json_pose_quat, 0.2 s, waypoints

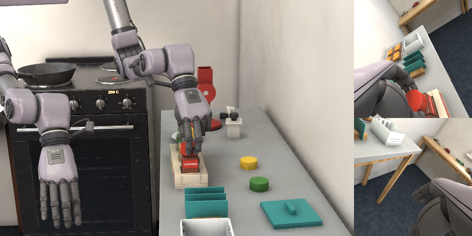R 621 42 861, 0 0 -100, 100 0 0, 96, tips 15 -12 123, 26 105 124, 5 106 125, -16 106 122, -40 102 103. L 541 337 938, -1 1 -100, -100 -1 1, 38, tips 15 -20 124, 23 -72 125, 5 -74 125, -12 -43 55, -28 -40 51. Base. Camera 1597 6 1352, -92 26 -30, 28 96 -2
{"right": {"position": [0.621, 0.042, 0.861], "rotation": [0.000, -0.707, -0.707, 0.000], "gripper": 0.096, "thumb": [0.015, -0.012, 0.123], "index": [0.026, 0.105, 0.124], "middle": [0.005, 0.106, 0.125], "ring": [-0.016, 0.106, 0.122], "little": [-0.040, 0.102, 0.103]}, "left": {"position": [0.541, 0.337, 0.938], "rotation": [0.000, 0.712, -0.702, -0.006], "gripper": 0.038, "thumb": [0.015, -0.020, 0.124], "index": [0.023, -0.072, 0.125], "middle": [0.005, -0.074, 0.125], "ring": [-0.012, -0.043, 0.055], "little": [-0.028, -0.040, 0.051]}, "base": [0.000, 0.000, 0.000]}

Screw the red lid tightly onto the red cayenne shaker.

{"right": {"position": [0.621, 0.041, 0.861]}, "left": {"position": [0.539, 0.339, 0.935], "rotation": [0.003, 0.510, -0.860, -0.002], "gripper": 0.024, "thumb": [0.015, -0.030, 0.123], "index": [0.022, -0.066, 0.124], "middle": [0.005, -0.071, 0.124], "little": [-0.028, -0.041, 0.051]}}
